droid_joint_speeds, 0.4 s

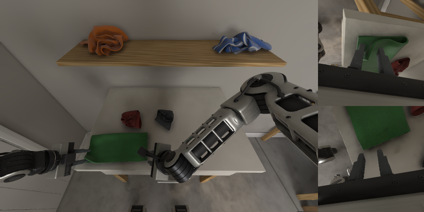R joints 77 12 -130 124 -163 62 55, 271 31 839, 35 40 -85, 94 -13 33, 27. L joints 36 92 -91 125 37 -16 153, 281 316 832, 40 -33 -86, 92 9 39, 28. Torso joints 473. Base. Head 0 49. Camera 118 0 1344, 66 0 -75, 0 -100 0

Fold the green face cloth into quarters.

[0.07, 0.33, 0.15, 0.20, 0.26, -0.16, -0.42, 0.75, -0.06, 0.10, 0.17, 0.08, 0.81, -0.18, -0.82, 0.75, 0.004, 0.000, 0.000, 0.000, 0.00, 0.00]
